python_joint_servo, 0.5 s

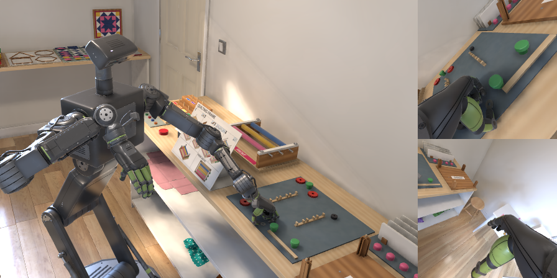R joints 96 69 -62 129 -101 98 -120, 401 -270 1171, 0 0 -100, 100 -8 0, 96, tips 15 -12 123, 21 106 124, 4 106 125, -13 107 122, -28 104 102. L joints 58 23 -71 58 25 -73 87, 633 243 802, 0 -1 -100, -71 -70 1, 18, tips 17 -24 106, 17 -70 107, 6 -43 74, -10 -40 66, -21 -40 59. Torso joints 461. Base. Camera 1108 -1086 1857, -45 78 -44, 85 52 6
right.servo_j([1.677, 1.208, -1.086, 2.257, -1.759, 1.708, -2.087])
right.gripper.move(0.096)
right.move_thumb(0.015, -0.012, 0.123)
right.move_index(0.021, 0.106, 0.124)
right.move_middle(0.004, 0.106, 0.125)
right.move_ring(-0.013, 0.107, 0.122)
right.move_little(-0.028, 0.104, 0.102)
left.servo_j([1.008, 0.398, -1.241, 1.016, 0.434, -1.281, 1.519])
left.gripper.move(0.018)
left.move_thumb(0.017, -0.024, 0.106)
left.move_index(0.017, -0.070, 0.107)
left.move_middle(0.006, -0.043, 0.074)
left.move_ring(-0.010, -0.040, 0.066)
left.move_little(-0.021, -0.040, 0.059)
torso.move(0.461)
base.move(0.000, 0.000, 0.000)

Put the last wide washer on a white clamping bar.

left.servo_j([1.007, 0.398, -1.242, 1.018, 0.434, -1.282, 1.521])
left.gripper.move(0.010)
left.move_thumb(0.017, -0.029, 0.106)
left.move_index(0.018, -0.063, 0.108)
left.move_middle(0.006, -0.043, 0.075)
left.move_little(-0.021, -0.039, 0.059)
